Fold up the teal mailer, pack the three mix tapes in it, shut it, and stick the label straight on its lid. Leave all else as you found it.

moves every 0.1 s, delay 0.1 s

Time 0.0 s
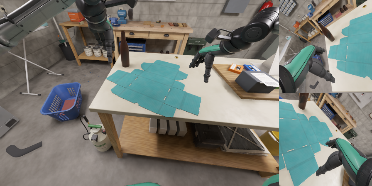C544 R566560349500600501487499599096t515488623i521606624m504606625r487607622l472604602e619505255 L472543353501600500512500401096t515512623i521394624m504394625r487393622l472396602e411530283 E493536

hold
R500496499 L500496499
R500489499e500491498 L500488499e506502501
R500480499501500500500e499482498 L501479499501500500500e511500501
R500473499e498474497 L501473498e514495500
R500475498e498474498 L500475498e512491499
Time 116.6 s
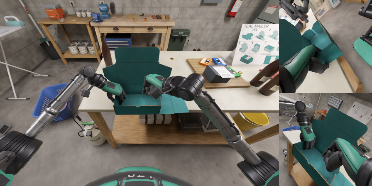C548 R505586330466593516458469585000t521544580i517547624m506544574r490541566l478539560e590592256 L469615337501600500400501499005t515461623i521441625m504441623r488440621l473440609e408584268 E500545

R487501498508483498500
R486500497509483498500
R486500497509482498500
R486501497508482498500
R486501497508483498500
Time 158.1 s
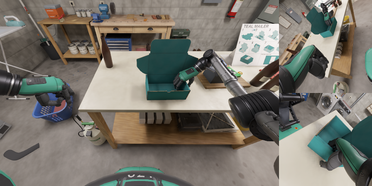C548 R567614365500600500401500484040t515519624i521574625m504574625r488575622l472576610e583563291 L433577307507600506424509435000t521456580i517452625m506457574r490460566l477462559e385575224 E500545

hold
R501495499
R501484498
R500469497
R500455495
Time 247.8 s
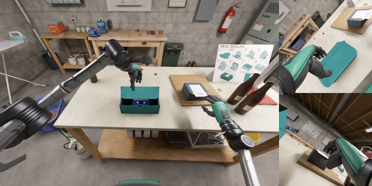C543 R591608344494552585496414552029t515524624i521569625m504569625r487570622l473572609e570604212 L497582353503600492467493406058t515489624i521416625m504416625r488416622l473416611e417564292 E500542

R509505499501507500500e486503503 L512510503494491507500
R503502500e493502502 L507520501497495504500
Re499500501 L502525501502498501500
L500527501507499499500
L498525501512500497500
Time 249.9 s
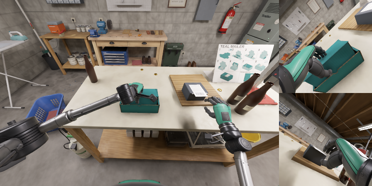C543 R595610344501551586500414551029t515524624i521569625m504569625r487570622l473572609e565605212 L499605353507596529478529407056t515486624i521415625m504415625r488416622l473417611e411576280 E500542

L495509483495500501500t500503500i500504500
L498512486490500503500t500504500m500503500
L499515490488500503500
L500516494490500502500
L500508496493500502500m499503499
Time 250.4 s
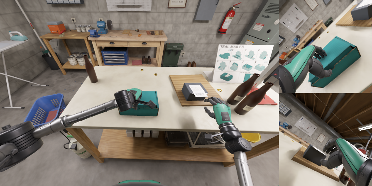C543 R595610344501550586500414550029t515524624i521569625m504569625r487570622l473572609e565605213 L498610346505598520477520405057t515489624i521418625m504416626r488416622l473417611e410577280 E500542

L500496498i500499500
L500477499i500498500
L500460500m500499500
L500459500e500485512
L500470501
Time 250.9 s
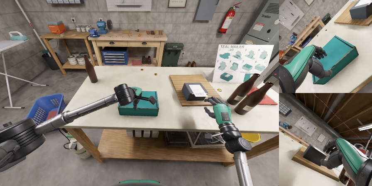C543 R595610344501551586500414551029t515524624i521569625m504569625r487570622l473572609e565605213 L498604345503599514477514404057t515489624i521417625m504418625r488416622l473417611e412575282 E500542

L500485501m500499501
hold
hold
hold
R501500511t500501500r500498500l500497500
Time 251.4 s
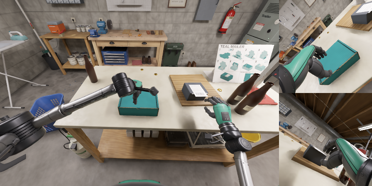C543 R595610344501551586500414551029t515524624i521569625m504569625r487570622l473572609e565605212 L498596345503599514477514404058t515489624i521417625m504417626r488416622l473416611e412571285 E500542

R501500523t501506499i500498500m500499500
R501500530500499500500t500502500l500498500e513502526 L500500500
R501500529500498500500t500504499e513501526
R502500527t501508498i500495499m500498500e510501525
R501500524500499500500t501500500i500499500m500501500e507501523
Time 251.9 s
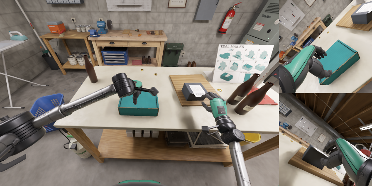C543 R595610354500550586500414550024t515528624i521567625m504568625r487568622l473570609e569606222 L498596345503599514477514404058t515489624i521417625m504417626r488416622l473416611e412571284 E500542

R501499516t500497501i500501500m500499500e505500516
R500499508e503499508
hold
hold
Rt500499500
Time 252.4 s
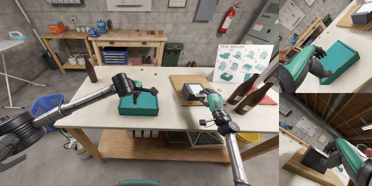C543 R595610362499550586499414550024t515528624i521567625m504567625r487568622l473570609e572606229 L498596345503599514477514404058t515489624i521417625m504417626r488416622l473416611e412571284 E500542

hold
Rt500502500i500498500m500498500r500496500l500497500
Rt500505500i500496500m500496500r500494500l500495500
Ri500496500m500496500r500494500l500495500
Rt500504500i500496500m500496500r500494500l500495500
Rt500504500i500496500m500496500r500494500l500495500
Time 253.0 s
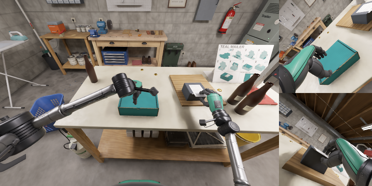C543 R595610362499550586499414550016t515531624i521563625m504563625r487562622l473565609e571606229 L498596345503599514477514404058t515489624i521417625m504417626r488416622l473416611e412572284 E500542

Rt500504500i500496500m500496500r500494500l500495500
Rt500504500i500495500m500496500r500494499l500495500
Rt500504500i500495500m500496500r500494499l500495500
Rt499504500i500495500m500496500r500496500l500495500
Rt499504500i500495500m500496500r501500500l500495500
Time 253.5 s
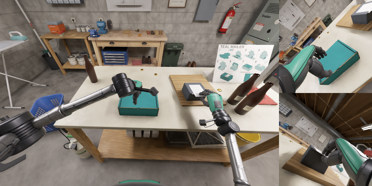C543 R595610362499550586499414550004t516537624i521557626m504557625r487553622l473557609e571606229 L498596345503599514477514404058t515489624i521417625m504417626r488416622l473416611e412572284 E500542

Rt500504500i500499500m500495500r500501500
Ri500498500m500499500r500499499
Rt501514495i499492497m500497498r500498499l500498500
Rt503526488i499485494m500493496r501497499
Rt505534481i499480490m501489494r501496498
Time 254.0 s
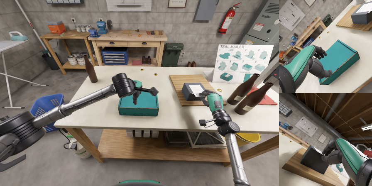C543 R595609362499550587499413550000t515541624i521555626m504556626r488553622l473552609e571606229 L498596345503599514477514404058t515489624i521417625m504417626r488416622l473416611e412572285 E500542

Rt504531483i499480490r501495498
Rt504529485i499479490m501488494l500499500
hold
hold
R500495502 L493500505499507501500t500495500i500505500m500505500r500505500l500498498
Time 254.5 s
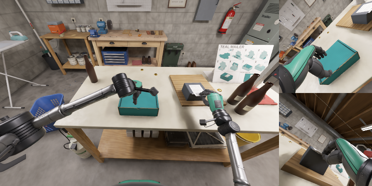C543 R596609362499549587499413549000t516543623i521554625m505555625r488553621l473551609e571606229 L498596345503599514477514404058t515489624i521417625m504417626r488416622l473416611e412572285 E500542

R500487503 L485500510498513502500l500504498
R500480504 L480500514497516502500t500495500i500505500m500506500r500505500l500504498
R499477504 L480500513497517502500t500496500i500505500m500505500r500505500l499504498
R500475504 L481500512497517502500t500496500
R501471503 L481499512497516502500i500502500l500502500
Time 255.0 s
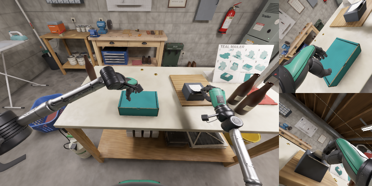C543 R595601363499550586499414550000t516544623i522553625m505554625r488549620l473550609e580604228 L490596350502600509454509412044t515483624i521424625m504424626r488424622l473421609e405568282 E500542

R501463502 L482500511498515502500t501490498i500505499m500503499
R500458501e575444500 L484500511498514502500t500499500i500501500m500501500l500501500
R493459500e557447505 L484500511498514503500i500499500
R484465499501500500500e536459507 L482500512497516503500
R469476498502500500500e519476508 L480500512497516502500i500499500
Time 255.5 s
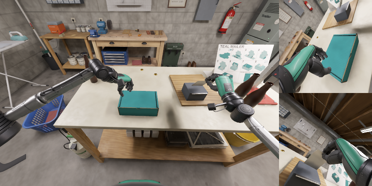C543 R594582364499550587499413550000t516544623i522553625m505554625r488548620l473550609e610583227 L481596355499600505432503427039t515480624i521426625m504426626r488425622l472423609e400563282 E500542

R455490496503500500500e502498509 L480499513497516502500
R446499494503501500500e490514510 L481501512498517502500
R444502494504501500500t503526486e483522511 L482500513498517503500
R444501494504500500500e478525512 L482499513498517503500
R444502494504500500500e473527512 L481500512497516503500
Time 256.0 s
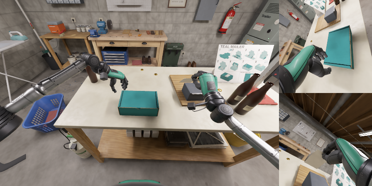C543 R570578362501545589500411545000t516544623i522553625m505554625r488548620l473550609e612581232 L471596362496600501413497450040t515480624i521426625m504426626r488425622l472423609e402560284 E500542

R444501494503500500500e470528512 L481500512497516503500
R444501494503500500500 L481500512497516503500
R444502494504500500500 L485500510498513502500
R445502494504500500500 L491499506499509501500
R445502494504500500500 L496500502
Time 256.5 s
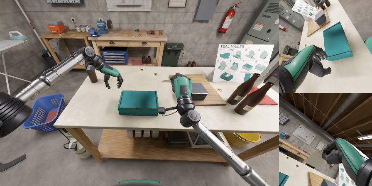C543 R541579359501540592501408540000t516544623i522553625m505554625r488548620l473550609e596595238 L462596367492600498404492475040t515480624i521426625m504426626r488425622l472423609e408557289 E500542

R444502493503500500500
R444502493503501500500
R444502494503501500500
R446503495504500500500 L500500500500501500500
R449504494503500500500
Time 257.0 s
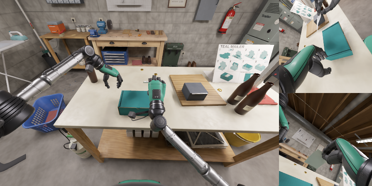C543 R513580356503534594501406534000t516544623i522553625m505554625r488548620l473550609e575604244 L462596368492600498403492477040t515480624i521426625m504426626r488425622l472423609e408556290 E500542

R461511495502500500500 L500499500500500500500
R477521497501500500500
R491525498t503525487i498479490m500489494
R498521499
R500514499
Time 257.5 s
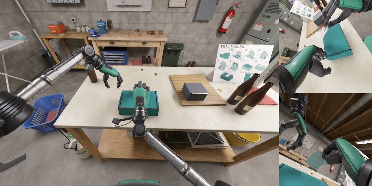C543 R499588354504531595501405531000t516545623i520554626m505554625r488548620l473550609e563606247 L462596368492600498403492477040t515480624i521426625m504426626r488425622l472423609e409556290 E500542

hold
R500501500
hold
hold
hold
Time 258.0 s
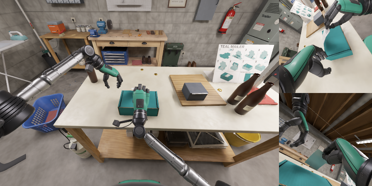C543 R498591354503531595501405531000t515545623i519554626m505554625r488548620l473550609e563606246 L462596368492600498403492477040t515480624i521426625m504426626r488425622l472423609e409556290 E500542

hold
R501499500
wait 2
R500502500t503524487i500478489
R501509498500500498500
R501517495500499496500
R501521492500499496500e509499498
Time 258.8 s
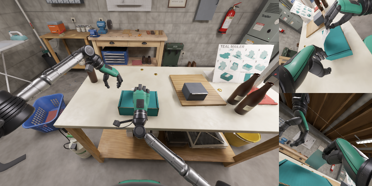C543 R499592354504531595500405531000t515544623i520554626m505554625r488548620l473550609e564606246 L462596368492600498403492477040t515480624i521426625m504426626r488425622l472423609e409556290 E500542

R501521491
R500519491
R499519490
R499516490t502524488m500488493
R500511492
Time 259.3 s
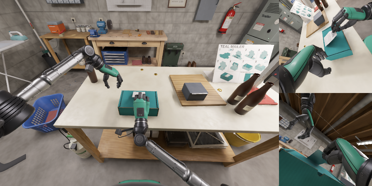C543 R499603349504531595496405531000t515544623i521553625m505554625r488548620l473550609e566606244 L462596368492600498403492477040t515480624i521426625m504426626r488425622l472423609e408556290 E500542

R500505496
R500502498
hold
L500500500
Rt501518492i499484493m501492496
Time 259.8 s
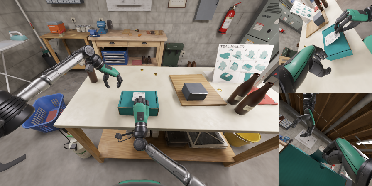C543 R499606347504531595496405531000t515544623i520553625m504553625r488548620l473550609e567606243 L462596368492600498403492477040t515480624i521426625m504426626r488425622l472423609e408556290 E500542

Rt500506498i500494498m500497499
Rt500499500i501500500m500501500r500501500l500501500
Rt500499500i501501500m500501500r500502500l500502500
Rt500498500i500502500m500502500r500503500l500503500
Rt500498500i500503500m500502500r500503500l500503500
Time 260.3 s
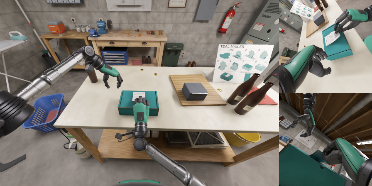C543 R499606347504531595496405531000t515542623i521555626m504555625r488549620l473551609e567606243 L462596368492600498403492477040t515480624i521426625m504426626r488425622l472423609e409556290 E500542

Rt500494500i500506500m500506500r500508501l500506500
Rt500486501i500509500m500509500r500509501l500511500
Rt500485501r499510501l500508500
Rt500486501r499508501l500507500
Rt500491500m500502500r499506501l500506500
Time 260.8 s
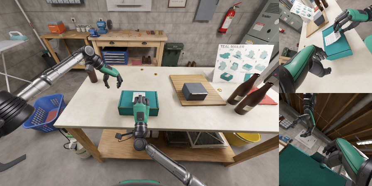C543 R499606347504531595496405531018t515530624i521564626m504563625r488560621l473562609e567606243 L462596368492600498403492477040t515480624i521426625m504426626r488425622l472423609e409556290 E500542

hold
Rt500498500
Rt500501500
Rt500502500
Rt500503500
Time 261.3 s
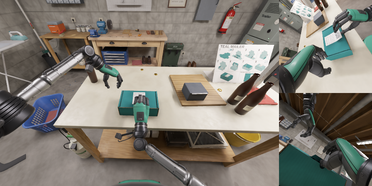C543 R499606347504531595496405531028t515522624i521565626m504565625r487566621l473568609e567606243 L462596368492600498403492477040t515480624i521426625m504426626r488425622l472423609e409556290 E500542

Rt500503500
Rt500503500
Rt499503500
Rt499503501
hold
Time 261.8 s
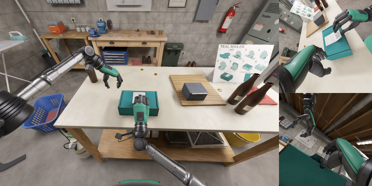C543 R499606347504531595496405531024t515526624i521565626m504565625r487566621l473568609e567606243 L462596368492600498403492477040t515480624i521426625m504426626r488425622l472423609e409556290 E500542

hold
Rt500501500
hold
L514502497500501501500
L534507493500503502500
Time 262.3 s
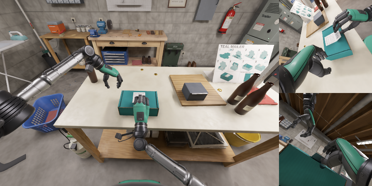C543 R499606347504531595496405531021t515529625i521565626m504565625r487566621l473568609e567606243 L462596368492600498403492477040t515480624i521426625m504426626r488425622l472423609e409556290 E500542

L550510489500504502500
L555511488499504503500e523503510
Rt500499499 L552512488499504503500
L547513488500504502500
L533516489500503501500
